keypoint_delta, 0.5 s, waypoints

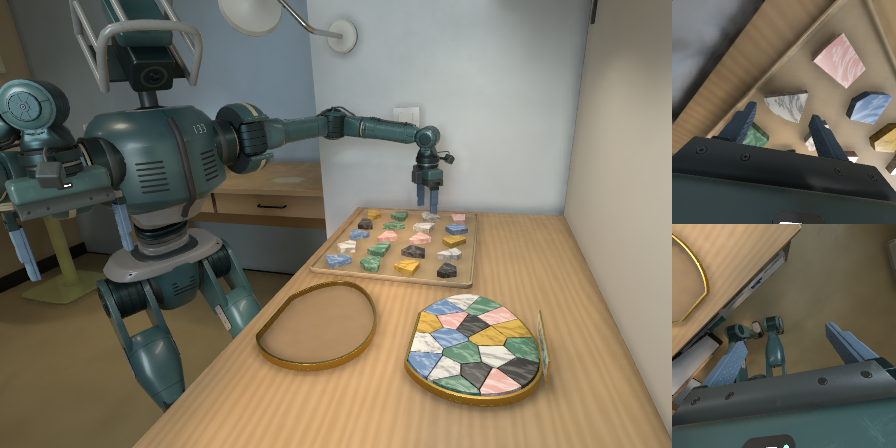R -380 215 524, 0 100 0, -71 0 -70, 110. L 253 393 1176, -1 100 0, 25 0 -97, 74. Base. Camera 444, -2 35 94, 100 7 0

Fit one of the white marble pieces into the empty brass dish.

R500500500500500500500500500 L501504502501500501501500501 B500500500
